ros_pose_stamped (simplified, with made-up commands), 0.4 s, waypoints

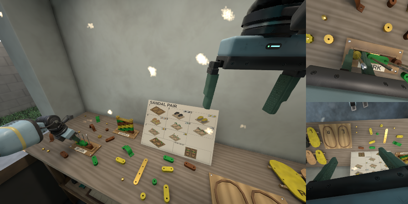R 412 -129 451, 0 0 -100, 0 100 0, 110. L 598 583 46, 38 -8 -92, -19 -98 0, 21. Base. Camera 194 15 548, 89 15 -43, 16 -99 0
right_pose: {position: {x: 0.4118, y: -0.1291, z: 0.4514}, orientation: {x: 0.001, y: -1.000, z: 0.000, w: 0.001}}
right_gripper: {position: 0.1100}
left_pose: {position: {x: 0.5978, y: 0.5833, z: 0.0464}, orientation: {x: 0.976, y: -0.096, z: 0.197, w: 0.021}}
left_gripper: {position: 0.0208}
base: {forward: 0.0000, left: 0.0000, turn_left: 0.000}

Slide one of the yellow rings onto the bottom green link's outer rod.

right_pose: {position: {x: 0.4120, y: -0.1291, z: 0.4513}, orientation: {x: 0.001, y: -1.000, z: 0.000, w: 0.001}}
left_pose: {position: {x: 0.5978, y: 0.5835, z: 0.0463}, orientation: {x: 0.976, y: -0.096, z: 0.196, w: 0.021}}
left_gripper: {position: 0.0358}
base: {forward: 0.0000, left: 0.0001, turn_left: 0.000}
